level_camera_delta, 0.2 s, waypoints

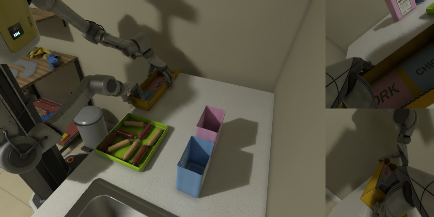R -146 576 741, 24 96 11, 39 -20 90, 3, tips 17 43 132, 25 62 135, 7 62 135, -11 63 131. L -29 585 933, 0 100 0, -91 0 42, 104, tips 9 12 130, 24 -123 129, 6 -117 132, -11 -118 128. Base. Camera 607, -1 64 77, 100 1 0

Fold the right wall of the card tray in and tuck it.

R490500479500500500497t501527487i497485494m499492496r500495498 L485512477500500500498t499488503i501513505m500503501r500501501 B500500500
